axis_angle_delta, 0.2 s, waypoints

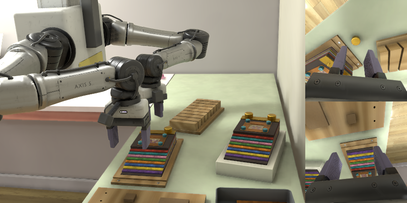R 327 -373 144, 0 0 -100, -100 0 0, 70. L 291 -1 78, 0 0 -100, 66 75 0, 40. Base. Camera 610 -1207 524, -24 92 -30, 97 23 -6

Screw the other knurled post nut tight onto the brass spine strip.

right position: 0.0 0.0 0.0
left position: 0.0 0.0 -1.9; rotation: 0.00 0.00 1.00 27.2
